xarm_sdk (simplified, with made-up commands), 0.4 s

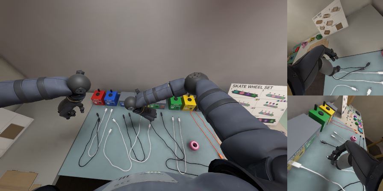R 433 -89 84, 11 -2 -99, -22 -98 -1, 5, tips 14 35 124, 24 55 126, 6 55 125, -10 43 56, -22 42 51. L 420 300 244, 5 1 -100, 17 -99 0, 24, tips 15 -27 124, 23 -66 125, 6 -67 125, -10 -40 66, -21 -39 60. Base. Head -7 50. Camera 127 -9 680, 64 -8 -77, -12 -99 0
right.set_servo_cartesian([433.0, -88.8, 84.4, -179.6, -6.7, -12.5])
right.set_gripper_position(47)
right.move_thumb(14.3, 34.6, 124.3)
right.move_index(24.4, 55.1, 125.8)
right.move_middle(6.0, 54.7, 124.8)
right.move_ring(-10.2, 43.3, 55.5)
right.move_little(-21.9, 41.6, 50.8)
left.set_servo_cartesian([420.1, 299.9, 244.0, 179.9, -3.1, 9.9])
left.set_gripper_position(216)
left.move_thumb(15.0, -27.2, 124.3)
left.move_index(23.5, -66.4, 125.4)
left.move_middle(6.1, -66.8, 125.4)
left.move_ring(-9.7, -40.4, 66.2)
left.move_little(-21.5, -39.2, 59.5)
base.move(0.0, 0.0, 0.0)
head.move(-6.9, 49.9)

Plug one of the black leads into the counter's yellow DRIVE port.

right.set_servo_cartesian([428.0, -64.8, 66.8, -179.2, -7.7, -21.6])
right.set_gripper_position(0)
right.move_thumb(16.8, 53.2, 117.8)
right.move_index(22.3, 46.1, 122.4)
right.move_middle(5.5, 46.9, 121.0)
right.move_ring(-10.3, 43.6, 55.3)
right.move_little(-21.4, 41.6, 50.8)
left.set_servo_cartesian([420.1, 300.1, 243.9, 179.9, -3.1, 9.9])
left.set_gripper_position(217)
left.move_thumb(15.1, -27.0, 124.4)
left.move_index(23.9, -66.5, 125.4)
left.move_middle(6.3, -66.6, 125.4)
left.move_ring(-10.2, -40.4, 66.2)
left.move_little(-21.1, -38.5, 59.6)
